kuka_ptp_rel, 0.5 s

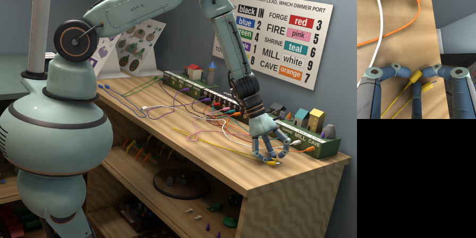R joints 27 49 100 88 -19 8, 506 -363 9, 24 -52 -82, -62 -73 29, 26, tips 0 -21 133, 18 11 133, -17 11 132. Torso joints 312. Base. Camera -437 -1158 539, 54 77 -34, 84 -54 11

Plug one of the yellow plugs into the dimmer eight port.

PTP_REL {A1 0.00, A2 0.01, A3 -0.05, A4 0.12, A5 0.01, A6 -0.13}
GRIP(17.1)
SET_thumb({thumb_x 0.0, thumb_y 5.7, thumb_z -0.5})
SET_index({index_x -3.8, index_y -2.5, index_z -0.1})
SET_middle({middle_x 4.1, middle_y -2.9, middle_z 0.1})
